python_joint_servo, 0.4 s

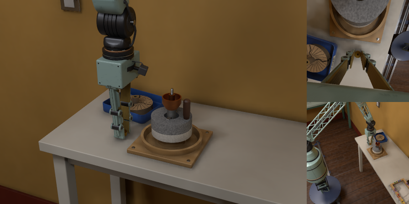R joints -3 49 107 0 23 -87, 782 34 28, 1 0 -100, -100 0 -1, 27. Torso joints 222. Camera -193 -515 661, 82 37 -44, 41 -91 -1
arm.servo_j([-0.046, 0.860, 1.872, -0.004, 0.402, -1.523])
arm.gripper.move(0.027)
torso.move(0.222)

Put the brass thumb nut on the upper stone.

arm.servo_j([-0.046, 0.846, 1.874, -0.004, 0.415, -1.528])
arm.gripper.move(0.000)
